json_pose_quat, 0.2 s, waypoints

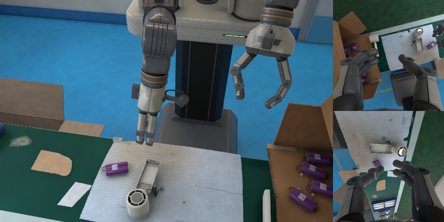R 673 -82 955, 21 -11 -97, 98 8 20, 19, tips 0 -19 144, 12 18 146, -12 18 146. L 643 155 1090, 46 -9 -88, -28 -96 -5, 45, tips 0 31 145, 12 -30 146, -12 -30 146. Camera 1151 61 1503, -72 -14 -68, -18 98 -1
{"right": {"position": [0.673, -0.082, 0.955], "rotation": [0.112, 0.678, 0.726, 0.032], "gripper": 0.019, "thumb": [0.000, -0.019, 0.144], "index": [0.012, 0.018, 0.146], "middle": [-0.012, 0.018, 0.146]}, "left": {"position": [0.643, 0.155, 1.090], "rotation": [0.010, 0.960, -0.143, 0.240], "gripper": 0.045, "thumb": [0.000, 0.031, 0.145], "index": [0.012, -0.030, 0.146], "middle": [-0.012, -0.030, 0.146]}}

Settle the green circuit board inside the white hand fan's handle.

{"right": {"position": [0.689, -0.058, 0.945], "rotation": [0.141, 0.654, 0.743, -0.021], "gripper": 0.025, "thumb": [0.000, -0.022, 0.145], "index": [0.012, 0.021, 0.147], "middle": [-0.012, 0.021, 0.147]}, "left": {"position": [0.641, 0.155, 1.086], "rotation": [0.009, 0.966, -0.131, 0.222], "gripper": 0.046, "thumb": [0.000, 0.032, 0.145], "index": [0.012, -0.031, 0.146], "middle": [-0.012, -0.031, 0.146]}}
